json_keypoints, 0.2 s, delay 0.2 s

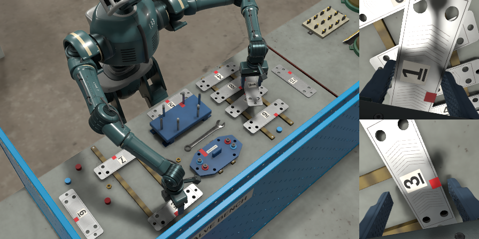R 613 -237 873, 0 1 -100, 99 -17 0, 76. L 415 360 941, 0 1 -100, -58 -81 -1, 63. Base. Camera 1197 -698 2364, -47 39 -80, 64 77 0
{"right": {"points": [612.7, -237.9, 992.9, 565.2, -228.9, 873.1, 659.9, -245.0, 872.8]}, "left": {"points": [415.0, 358.5, 1060.8, 390.7, 326.3, 940.5, 438.8, 393.5, 941.1]}, "base": [0.0, 0.0, 0.000]}

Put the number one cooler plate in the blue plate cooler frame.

{"right": {"points": [612.3, -238.4, 986.2, 579.7, -202.3, 866.5, 645.3, -272.5, 866.0]}, "left": {"points": [387.4, 257.9, 1091.3, 357.6, 237.4, 971.1, 415.7, 282.1, 971.5]}}
